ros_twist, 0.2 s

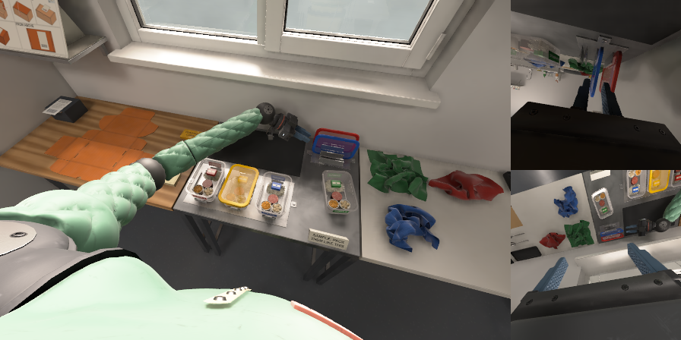R 710 -246 1459, 0 0 -100, 0 100 0, 110. L 833 -24 915, 1 -91 -42, 100 0 3, 22. Head 15 53. Camera 137 17 1573, 57 16 -80, 26 -97 0

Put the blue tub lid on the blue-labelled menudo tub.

right_twist: {linear: {x: 0.000, y: 0.000, z: 0.000}, angular: {x: 0.00, y: 0.00, z: 0.00}}
right_gripper: {position: 0.110}
left_twist: {linear: {x: 0.002, y: -0.020, z: -0.011}, angular: {x: 0.02, y: 0.03, z: -0.01}}
left_gripper: {position: 0.022}
head: {pan: 0.00, tilt: 0.00}
